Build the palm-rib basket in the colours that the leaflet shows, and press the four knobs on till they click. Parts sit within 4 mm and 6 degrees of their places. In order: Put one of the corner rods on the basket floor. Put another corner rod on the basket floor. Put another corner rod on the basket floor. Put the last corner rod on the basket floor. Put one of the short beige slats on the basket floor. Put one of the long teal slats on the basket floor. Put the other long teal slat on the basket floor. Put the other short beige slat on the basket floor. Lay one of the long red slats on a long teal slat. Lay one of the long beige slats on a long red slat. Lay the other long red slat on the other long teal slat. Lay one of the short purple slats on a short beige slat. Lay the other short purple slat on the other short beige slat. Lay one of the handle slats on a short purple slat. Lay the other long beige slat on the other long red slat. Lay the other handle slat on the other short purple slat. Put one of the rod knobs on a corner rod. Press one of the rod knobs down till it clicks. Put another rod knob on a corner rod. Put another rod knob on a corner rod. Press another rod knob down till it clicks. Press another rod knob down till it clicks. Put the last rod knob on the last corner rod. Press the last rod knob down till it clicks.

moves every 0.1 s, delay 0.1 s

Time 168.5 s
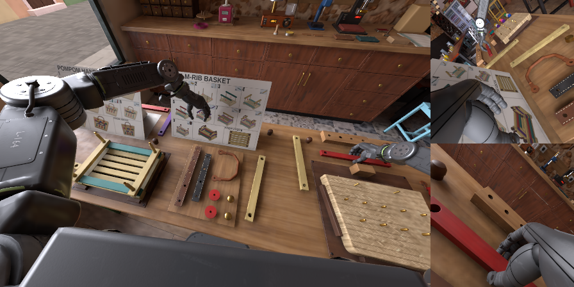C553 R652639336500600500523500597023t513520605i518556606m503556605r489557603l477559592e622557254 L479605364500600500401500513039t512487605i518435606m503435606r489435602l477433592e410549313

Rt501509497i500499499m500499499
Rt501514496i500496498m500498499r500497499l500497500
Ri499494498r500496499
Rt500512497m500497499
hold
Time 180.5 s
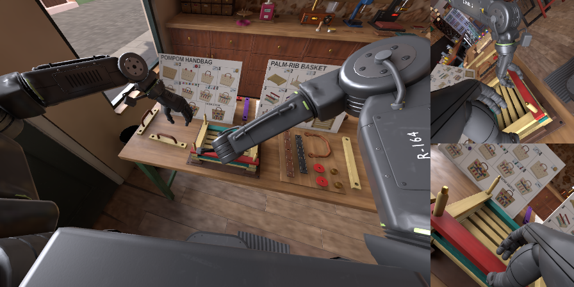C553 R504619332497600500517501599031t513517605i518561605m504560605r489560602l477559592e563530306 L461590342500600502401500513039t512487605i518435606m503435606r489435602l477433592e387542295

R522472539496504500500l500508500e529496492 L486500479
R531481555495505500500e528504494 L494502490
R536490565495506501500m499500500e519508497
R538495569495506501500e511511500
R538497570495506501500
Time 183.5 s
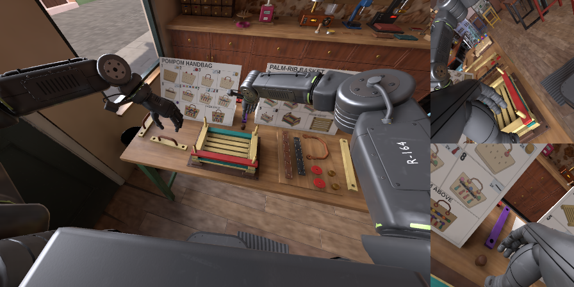C553 R531616382495599486532515593038t513514605i518564605m503565605r489565602l477567592e568544307 L458590336500600500401500513039t512487605i518435606m503435606r489435602l477433592e383543290

R501464499e499469500 L501464498e502469502
R501466499e499471500 L501466499e502470502
R501471499e498474501 L501470499e502472502
R500472498e498475501 L501472499e502473502
R501475498e498477501 L501475499e501475502
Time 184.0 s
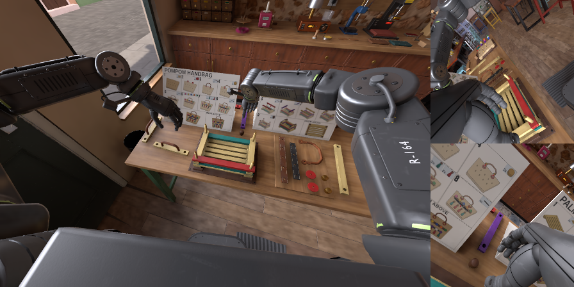C553 R531614382495599486532515593038t513514605i518564605m503565605r489565602l477567592e568543307 L458588336500600500401500513039t512487605i518435606m503435606r489435602l477433592e383542290

R501474498e498476501 L501474499e501475502
R501474499e498476501 L501474498e501474502
R501471499e498474501 L501470498e501472502
R501470499e498473501 L501470498e501470502
R501469498e498472501 L501470499e502470502
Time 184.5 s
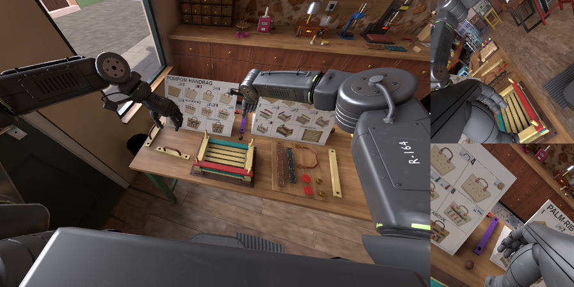C553 R531614382495599486532515593038t513514605i518564605m503565605r489565602l477567592e568543307 L458588336500600500401500513039t512487605i518435606m503435606r489435602l477433592e383543289

R501472498e498475501 L501472499e502473502
R501474498e498477501 L501474499e502476502
R501476499e498480501 L501476499e501478502
R501476499e498479501 L501476499e501476502
R501475498e498477501 L501475498e501474502
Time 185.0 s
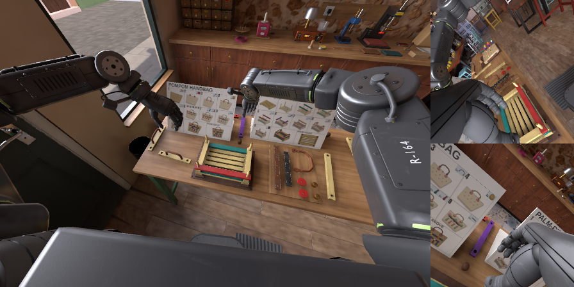C553 R531614382495599486532515593038t513514605i518564605m503565605r489565602l477567592e568543307 L458588336500600500401500513039t512487605i518435606m503435606r489435602l477433592e383542289

R501474498e498475501 L501473498e501473502
R501472498e498474501 L501471498e501472502
R501472498e498474501 L501472498e501472502
R501476498e497476501 L501476499e501471502
R501482498e497482501 L501482499e501478502
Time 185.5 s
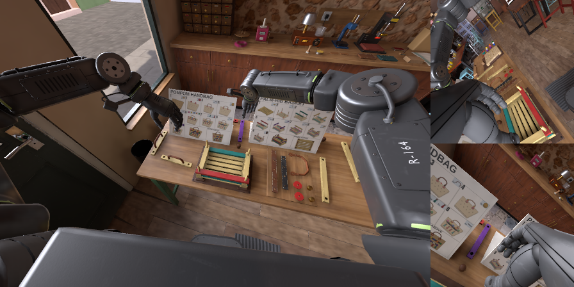C553 R531615382495599486532515593038t513514605i518564605m503565605r489565602l477567592e568544307 L458589336500600500401500513039t512487605i518435606m503435606r489435602l477433592e383543289

R501488499 L501489499
hold
hold
hold
hold
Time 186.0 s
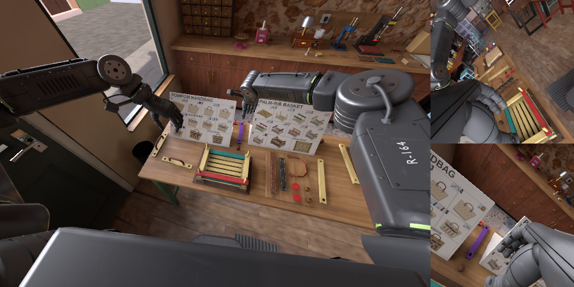C553 R531615382495599486532515593038t513514605i518564605m503565605r489565602l477567592e568544307 L458590336500600500401500513039t512487605i518435606m503435606r489435602l477433592e383543289

R501499498
B505501503
B514503508
B523505514
B531507520
B538509524
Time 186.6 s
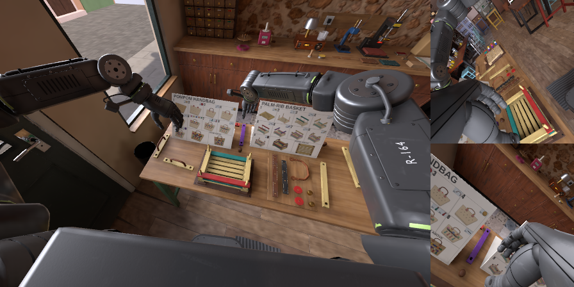C553 R531615383495599486532515593038t513514605i518564605m503565605r489565602l477567592e567544309 L458589337500600501401500513039t512487605i518435606m503435606r489435602l477433592e382543292

B544510527
B548511530
B550512531
B551512531
B549512531
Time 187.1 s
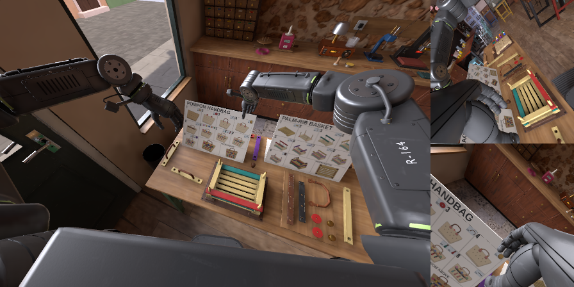C553 R531616382495599486532515593038t513514605i518564605m503565605r489565602l477567592e568544307 L458590336500600500401500513039t512487605i518435606m503435606r489435602l477433592e382542289

B546511529
B541510526
B535508522
B527506517
B518504511
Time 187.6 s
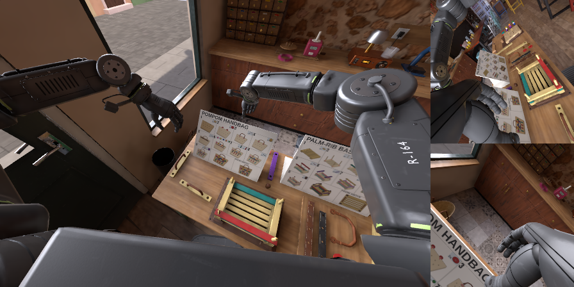C553 R531616381495599485532515593038t513514605i518564605m503565605r489565602l477567592e568543307 L458590335500600500401500513039t512487605i518435606m503435606r489435602l477433592e382542288

B509502505
hold
hold
hold
hold
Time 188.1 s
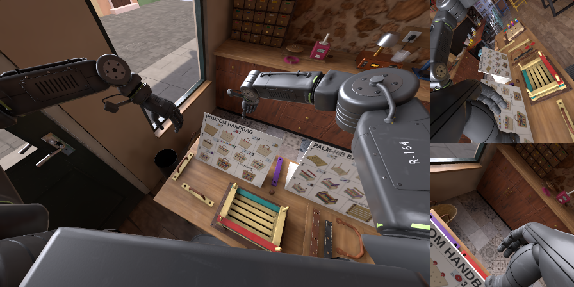C553 R531615382495599486532515593038t513514605i518564605m503565605r489565602l477567592e568544307 L458589336500600500401500513039t512487605i518435606m503435606r489435602l477433592e382542290

hold
R499509501t500497500i500504500m500504500r500504500l500504500
R498517500
R497522499t500497500e494524503
R497523499
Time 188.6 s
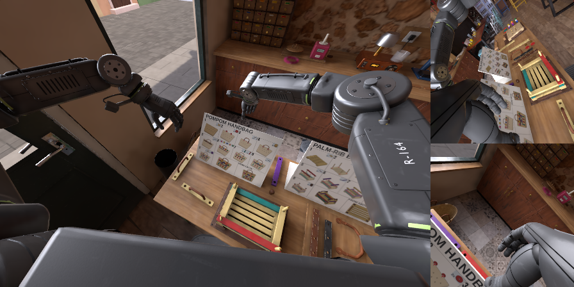C553 R531619382495599485532515593044t513511605i518568605m503568605r489568602l476570592e567547307 L458590336500600500401500513039t512487605i518435606m503435606r489435602l477433592e383542289

R498522498
R499521496
R499522494
R498523492
R498523492
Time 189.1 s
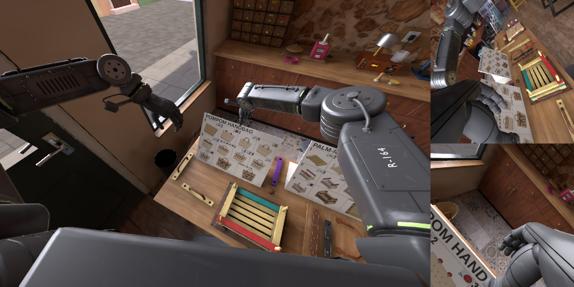C553 R529628382495599485532515593045t513510605i518568605m503568605r489569602l476571592e566554308 L458590336500600500401500513039t512487605i518435606m503435606r489435602l477433592e383542289

R498521492
R498518493
R499513495
hold
hold
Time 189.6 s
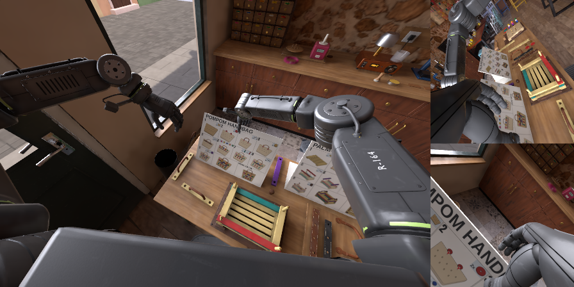C553 R528636380495599485532515593045t513510605i518568605m503568605r489569602l476571592e565558308 L458590336500600500401500513039t512487605i518435606m503435606r489435602l477433592e383542289

hold
hold
R501499498
hold
R501499497
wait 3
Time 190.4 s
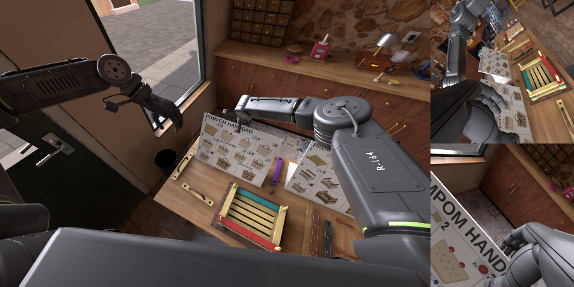C553 R528636379495599486532515593045t513510605i518568605m503568605r489569602l476571592e565558308 L458590336500600500401500513039t512487605i518435606m503435606r489435602l477433592e383542289

Rt500504500i500497500m500497500r501497500l500498500
Rt500506500i500495500m500495500r501495500l500495500
Ri500495500
Rt500505500i500495500m500495500r500495500l500496500
Rt500504500i500495500m500495500r500495500l500495500
Rt500504500i500495500m500495500r500495500
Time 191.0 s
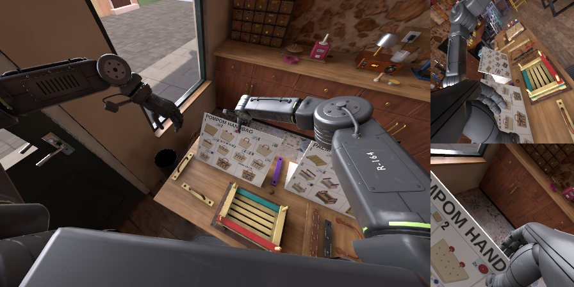C553 R528636379495599486532515593033t513517605i518562605m503563605r490563602l476565592e565558308 L458590336500600500401500513039t512487605i518435606m503435606r489435602l477433592e383542289

Rt500504500i500495500m500495500r500495500l500495500
Rt500505500i500495500m500495500r500495500l501495500
Rt500505500i500495500m500495500r500495500l501495500
Rt500505500i500495500m500495500r500495500l500495500
Rt499505500i500495500m500495500r500495500l500495500
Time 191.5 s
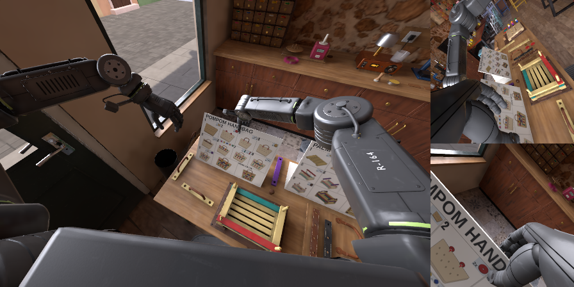C553 R528636379495599486532515593020t513522605i518555605m503556605r490556602l477558592e565558308 L458590336500600500401500513039t512487605i518435606m503435606r489435602l477433592e383542289

Rt499505500i500495500m500495500r500495500l500495500
Rt500500499i500495500m500495500r500495500l500494500
Rt500500499i500495500m500495500r500495500l500494500
Ri500494500m500495500r500495500l500494500
Ri500494500m500495500r500495500l500494500
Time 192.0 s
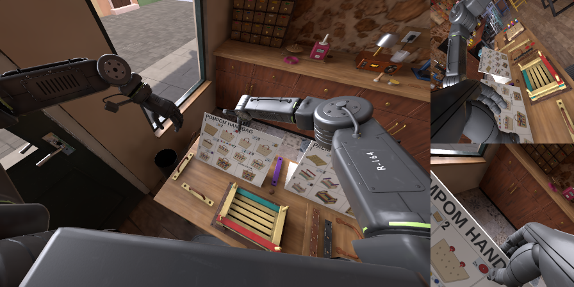C553 R528636379495599486532515593010t513524605i518547606m503548605r490548602l477549592e565558308 L458590336500600500401500513039t512487605i518435606m503435606r489435602l477433592e383542290

Rt500502500i500497500m500499500r500494500l500494500
Rt500509498i500497498m500499499r500495500
Rt501518495i499493496m501498498
Rt503526490i499490494m501495497
Rt503526489i499490494
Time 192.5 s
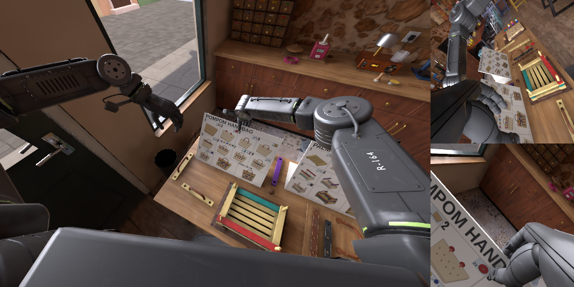C553 R528636379495599485532515593005t513526604i517542605m503544605r490541602l476543592e565558308 L458590336500600500401500513039t512487605i518435606m503435606r489435602l477433592e383542289

Rt503527489i499487494m500494498r500497500l500498500
Rt502522490i499485493m500494498r500495498l501498499
Rt502521491m500493497l502497499
Rt502522490r501495497l502497499
Rr501496498l501498499
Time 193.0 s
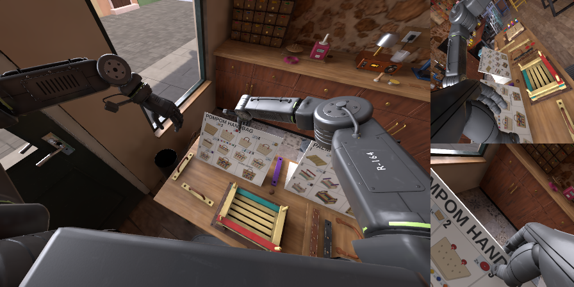C553 R528636379495599485532516593000t513530604i517541605m503541604r489539602l477541592e565558308 L458590336500600500401500513039t512487605i518435606m503435606r489435602l477433592e383542289

hold
R500497495
R498494490501500500500
R494490482e512495497
R489486473
R485483465
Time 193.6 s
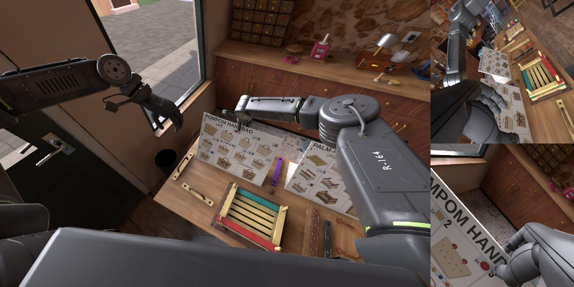C553 R526634375495599486532515594000t513531604i517541605m503541604r489539602l477541591e569556307 L458590336500600500401500513039t512487605i518435606m503435606r489435602l477433592e383542289

R481482458
R482480462t501522490i499486493l499500500 L501499498
R488478474500500500500i499487493l500500501
R495473487e503483499
R499467495e501477499
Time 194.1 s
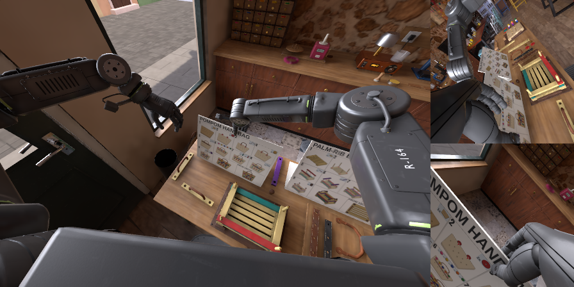C553 R520626363495599487532514594000t513531604i517542605m503540603r489538601l477541592e573549306 L458589336500600500401500513039t512487605i518435606m503435606r489435602l477433592e383542289

R501461498499499500500i499486493l501498499e501473498
R501455499500498500500e503471496
R501449498500496500500e504471495
R500444498500495500500e506471493
R501442498500494500500e507473492
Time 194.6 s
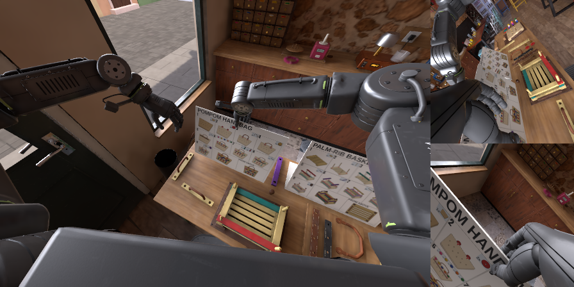C553 R520608362496599487529514595000t513531604i518541605m503540603r489538602l478539591e575538304 L458590336500600500401500513039t512487605i518435606m503435606r489435602l477433592e383542289

R501440499501494500500e506473491
R503440499501493500500e506472490
R505440498501493500500e506470488
R509441498500492500500e506466485
R514442497500492500500t500522490i498487494m501494497e508466482
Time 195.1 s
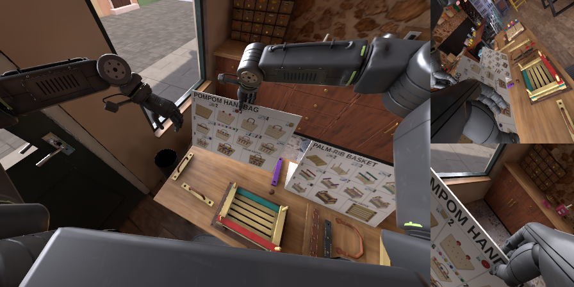C553 R521585363497599488520513597000t513531604i518541605m503540603r489538602l478539591e578525299 L458590336500600500401500513039t512487605i518435606m503435606r489435602l477433592e383542289

R521444497501492500500e512471481
R527447496501492500500e518479480
R534452495501492500500e523487480
R540456495500492500500e524487478
R546462495501492500500e525488475
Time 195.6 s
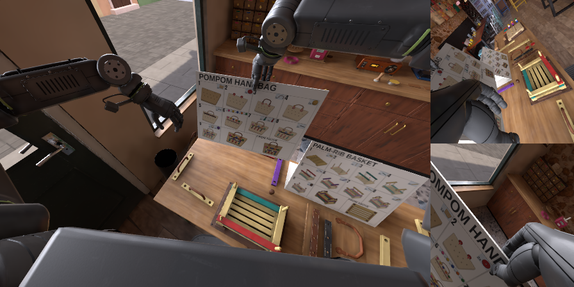C553 R532564362498599488509512599000t513531604i517542605m504540603r490537601l478539591e586516290 L458590336500600500401500513039t512487605i518435606m503435606r489435602l477433592e383542289

R550467495501492500500e526492475
R552472494501492500500e528499476
R554475494501492500500e528504478
R555478494500493500500
R556480494500493499500t499522490m500494496
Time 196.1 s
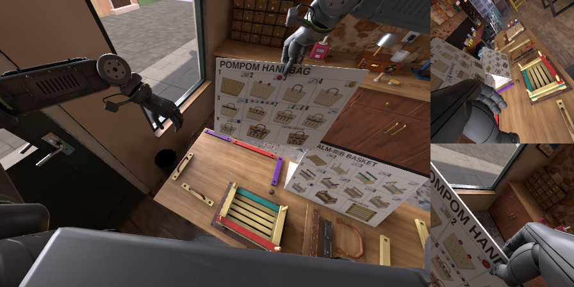C553 R553553360499599490497510599000t513531604i517542605m504540603r490537601l478539591e598515280 L458590336500600500401500513039t512487605i518435606m503435606r489435602l477433592e382542290

R555480494500493499500
R554481494501494500500e517503481
R551484494501495500500e514500482
R546489494501496500500e512501484
R536496495500496499500
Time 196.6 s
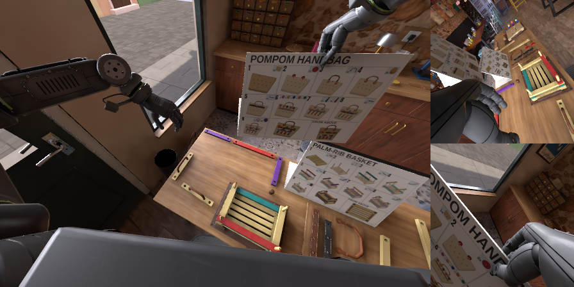C553 R574546358500600490489510599000t513531603i517542605m502539603r490537601l478539591e606517271 L458590336500600500401500513039t512487605i518435606m503435606r489435602l477433592e382542290

R525504496
R514507498i500486493m502493495r501499500
hold
hold
hold
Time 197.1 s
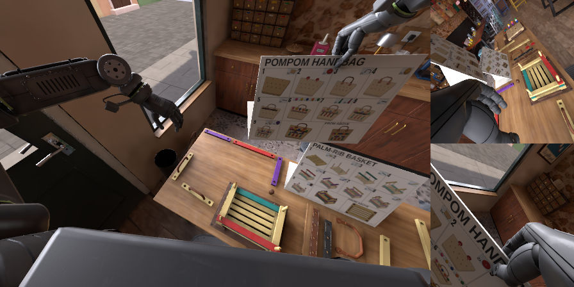C553 R581548358501599490487510599000t513531604i516541605m504539603r490537602l478539591e608519270 L457590336500600500401500513039t512487605i518435606m503435606r489435602l477433592e382542290

hold
hold
R500499498
R499500498
hold
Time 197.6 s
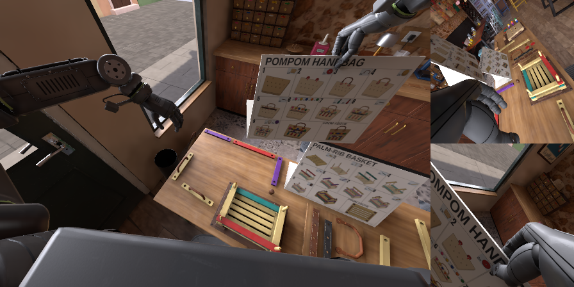C553 R581548358501600490487510599000t513531604i516541605m504539603r490538602l478539591e608519270 L458590336500600500401500513039t512487605i518435606m503435606r489435602l477433592e382542290

hold
hold
hold
Rt498522490m500494496r500499499 B499500494
B498500483
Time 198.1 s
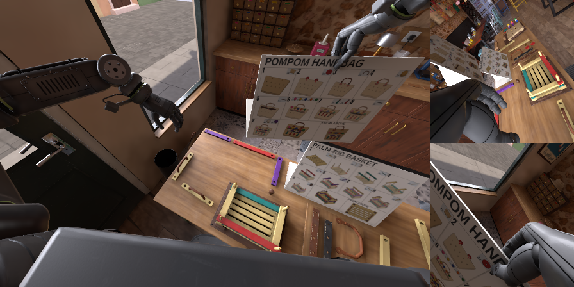C553 R581548358501599490487510599000t513531604i516541605m504539603r490538602l478539591e608519269 L458590336500600500401500513039t512487605i518435606m503435606r489435602l477433592e382542289

B496500471
B495500460
B493500449
B492500440
B491500433
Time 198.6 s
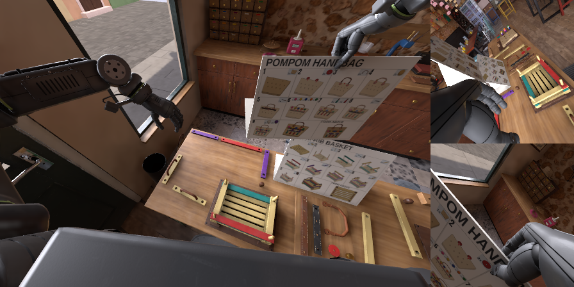C553 R581548358501599490487510599000t512531604i516541605m503540603r490538602l478539591e608519269 L458590336500600500401500513039t512487605i518435606m503435606r489435602l477433592e382542289

Ri500487494m502493496r500499499 B491500427
B490500422
B490500419
Ri499488494m502492495 B489500419
B490501421
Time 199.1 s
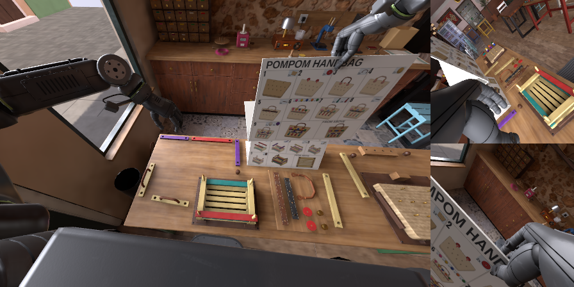C553 R581548358501599490487510599000t512530604i518541605m502540603r490539602l478539591e606519273 L457590336500600500401500513039t512487605i518435606m503435606r489435602l477433592e380542286

B490501425
Rt500522491i501487494 B491500431
B492500438
B493500446
Rt499522490i498489494m500493495r500500501 B494500456
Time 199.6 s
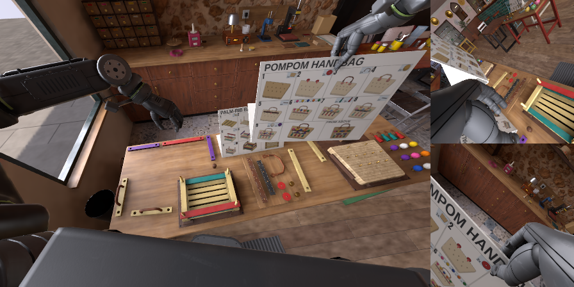C553 R581548358501600490487510599000t512530604i519540605m504540603r490539601l478539591e608519270 L457590336500600500401500513039t512487605i518435606m503435606r489435602l477433592e382542290

Ri497491496m500493496r500499500 B496500467
Ri497493497 B497500479
Rt500523490r501497498
Ri499489494m502492494
Rt501523490i498485493m502490494
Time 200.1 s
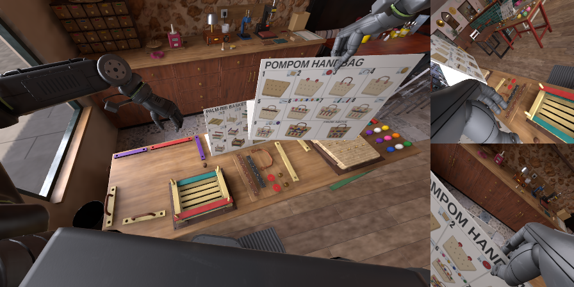C553 R581548358501600490487510599000t512531604i518542605m503540603r490538601l478539591e608519270 L457590336500600500401500513039t512487605i518435606m503435606r489435602l477433592e382542290

Rr500499500
hold
Rt500524489i498487494m500491495r500499500
hold
Rt501525489r501497498
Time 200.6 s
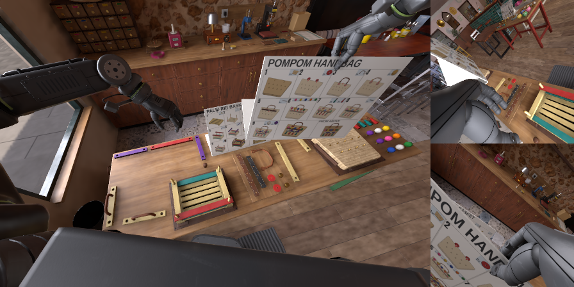C553 R581548358501599490487510599000t511530604i517541605m504540604r489539603l477539591e608519270 L457590336500600500401500513039t512487605i518435606m503435606r489435602l477433592e382542290

hold
hold
R499500498i500486493m501490494r500499500 L500501498
R499504498e499505502 L500505498e501505502
R500510498e499512502 L500511498e501512502
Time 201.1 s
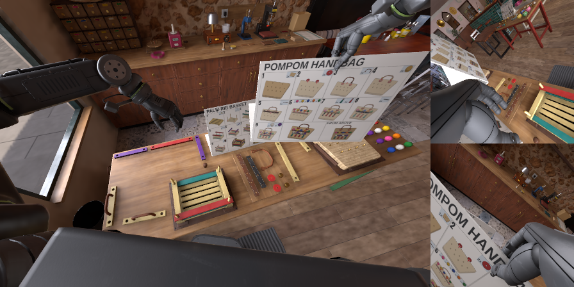C553 R581549358501599490487510599000t512530604i517541605m504539603r490538602l478539591e608519270 L458590336500600500401500513039t512487605i518435606m503435606r489435602l477433592e382543290

R500517498e498519502 L499518499e501519502
R500523499e498525502 L499525499e501525502
R499529499i499487494r500498499e499529502 L499531499e501529502
R499532499e500530502 L500533499e501530502
R500529498e500528502 L500530498e501529502
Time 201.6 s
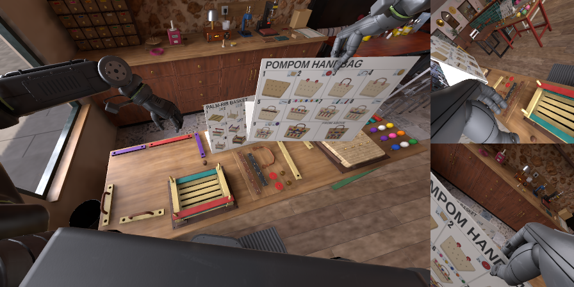C553 R581550358501599490487510599000t512530604i518541605m504539604r489538602l478539591e608520270 L457591336500600500401500513039t512487605i518435606m503435606r489435602l477433592e382543290

R500526498e499527501 L500527498e501527502
R500525498e499527502 L500526498e501527501
R499524498e498527502 L499525498e501527501
R499527498e499528502 L500527499e501528502
R500526498e499527502 L500527499e501527502
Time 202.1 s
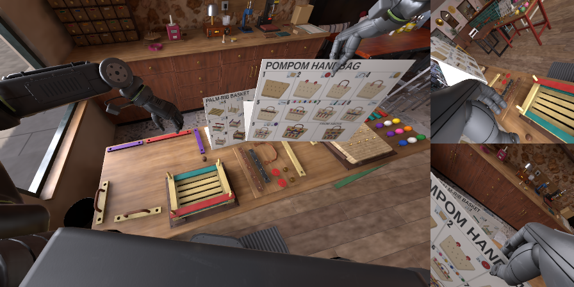C553 R581550358501599490487510599000t512530604i518541605m504539604r489538602l478539591e608520270 L457591336500600500401500513039t512487605i518435606m503435606r489435602l477433592e382543290

R500525499e499526502 L500526499e501526502
R500522499e498524502 L500524498e501525501
R499523498e498525502 L499524498e501525501
R499525498e498526502 L499525498e501527501
R499526498t502524489i498488495m501489493r501498499e499528502 L499527499e501528501
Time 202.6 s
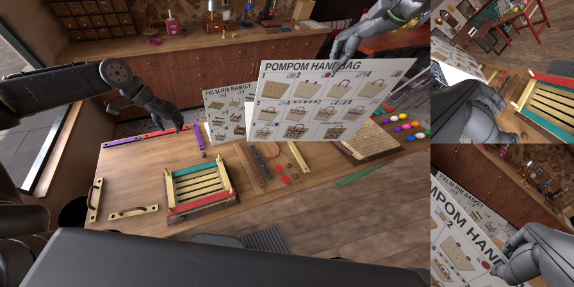C553 R581550358501599490487510599000t512530604i518541605m504539604r489538602l478539591e608520270 L457591336500600500401500513039t512487605i518435606m503435606r489435602l477433592e382543290

R500525499e499527502 L500526499e501528502
R500524499e499526502 L500525499e501526502
R500523499i500487494e498524502 L500524499e501525501
R500521498e498524502 L500522498e501524501
R499517498m501491493r501498499e497523502 L500518498e501523501
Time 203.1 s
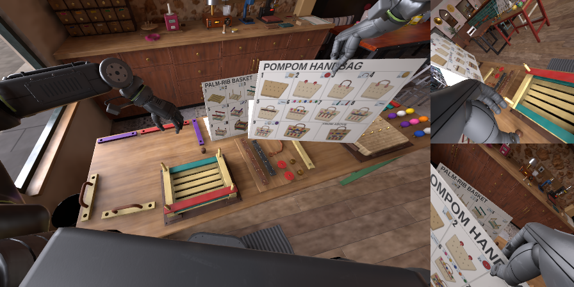C553 R581550358501599490487510599000t513530604i517541605m504539603r490537601l478539591e608520270 L457591336500600500401500513039t512487605i518435606m503435606r489435602l477433592e382543290

R499511498e497517502 L500512498e501517501
hold
hold
hold
hold
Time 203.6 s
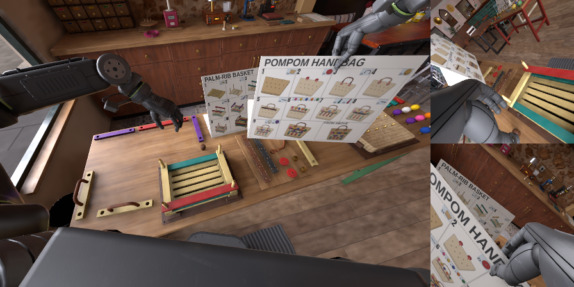C553 R581548358501600490487510599000t513530604i517541605m503539603r490537601l478539591e608519270 L458589336500600500401500513039t512487605i518435606m503435606r489435602l477433592e382542290

L495506508500495500500
L489512517500489500500
L482520531500479500500
L477526539500471500500
L475529545501464500500
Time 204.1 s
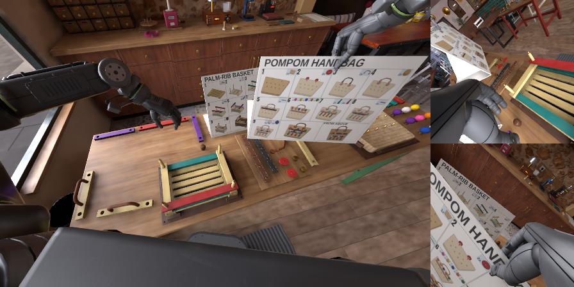C553 R581548358501599490487510599000t513530604i517541605m503539603r490537601l478539591e608519270 L454594343500600499400500499039t512487605i518435606m503435606r489435602l477433592e382544290

L474530545501461500500e501504502
L475529544501459500500
L476527542501458500500
L477526541501458500500
L478525540501458501500
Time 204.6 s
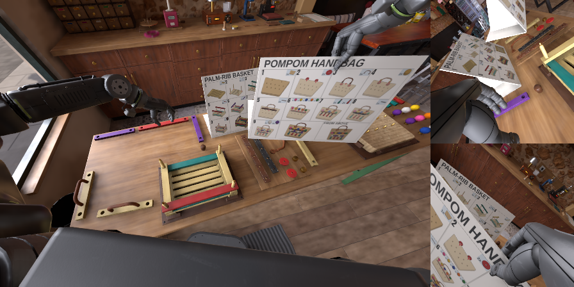C553 R581548358501600490487510599000t513530604i517541605m503539603r490537601l478539591e608519270 L443607363500600499419499441039t512487605i518435606m503435606r489435602l477433592e383546291

L479525540501458501500e514495516
L479525540502458501500
L478525540502459500500
L478525541502459500500
L477526542502458500500
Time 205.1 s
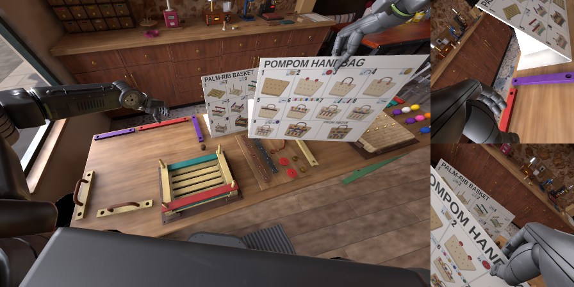C553 R581548358501600490487510599000t513530604i517541605m503539603r490537601l478539591e608519270 L434618380500600499465499406039t512487605i518435606m503435606r489435602l477433592e390546299

L476529544501458501500
L476532545501460501500
L477534543501463501500e547525533
L483533533502470501500
L489528522502478501500
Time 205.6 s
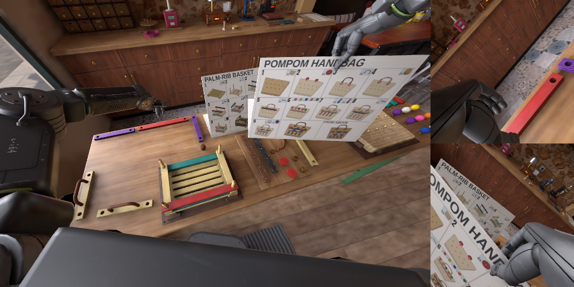C553 R581548358501599490487510599000t513530604i517541605m503539603r490537601l478539591e608519270 L426630396501600498514498401039t512487605i518435606m503435606r489435602l477433592e401552308

L494518510502487501500
hold
hold
Rt500525489i499488495r500499499 L500500499
hold
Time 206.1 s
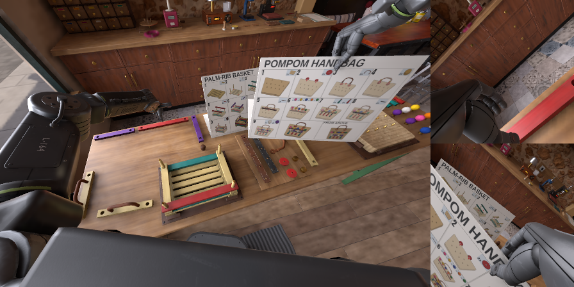C553 R581548358501600490487510599000t513530604i518542605m503539603r490537601l478539591e608519270 L424636400500600500529500404039t512487605i518435606m503435606r489435602l477433592e410558313

hold
L500506499t500496499i500502499m500502499r500502500l500502500
Rt501525489i497490496 L501513498t501491498i500504499m500503499
L501519497t500497500i500501500m500501500
L501522497t500494499i500503500m500502500
